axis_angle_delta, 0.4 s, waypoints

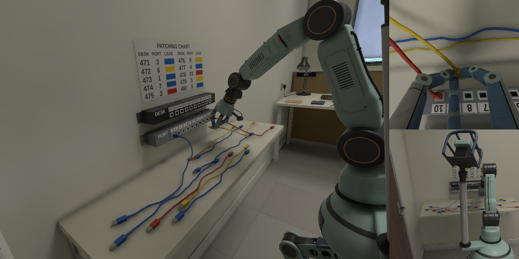R 527 -82 100, 50 -4 -86, 52 81 27, 9, tips 0 -8 146, 16 10 144, -8 5 146. Base. Camera 42 728 413, 57 -75 -33, -80 -59 -6

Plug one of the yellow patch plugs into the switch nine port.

position: 0.6 -1.0 2.6; rotation: -0.17 -0.07 -0.98 16.3; gripper: 0.0; thumb: 0.0 1.0 -0.6; index: -1.5 -1.1 -0.9; middle: 0.6 0.2 -0.2
base: 0.0 0.0 0.0
